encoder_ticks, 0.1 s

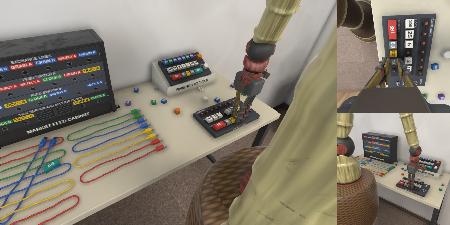R joints 25 12 45 102 1 21 -129, 436 -184 52, 0 0 -100, 97 24 0, 21. Torso joints 303. Base. Camera -57 274 570, 72 -24 -65, -29 -96 3
2328,2181,2559,3210,2054,2289,582,21,303,0,0,2048

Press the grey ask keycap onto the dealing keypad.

2328,2193,2566,3205,2055,2278,581,16,303,0,0,2048
